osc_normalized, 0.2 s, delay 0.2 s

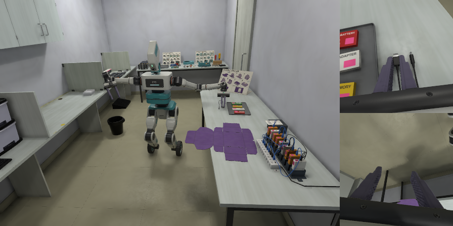R 427 -330 212, 33 47 -82, -82 57 0, 70. L 98 733 29, 70 0 -71, 0 -100 0, 15. Base. Camera 2152 695 860, -88 -24 -40, -24 97 -6

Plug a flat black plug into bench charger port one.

[0.000, 0.000, 0.000, 0.000, 0.000, 0.000, -0.09, 0.081, -0.011, 0.238, 0.033, 0.007, -0.049, 1.00, 0.000, 0.000, 0.000]
